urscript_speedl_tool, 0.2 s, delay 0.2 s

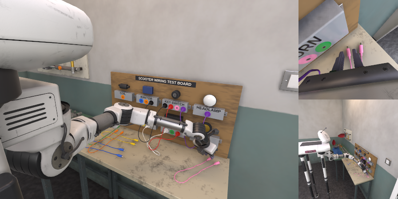R 343 526 701, 48 82 32, 57 -1 -82, 26. Base. Camera 563, 1 30 95, 100 -3 0

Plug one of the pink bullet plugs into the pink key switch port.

speedl(in_tool([-0.011, 0.000, 0.021, 0.00, 0.00, 0.00]), a=5)
rq_move(194)
set_base([0.000, 0.000, 0.00])
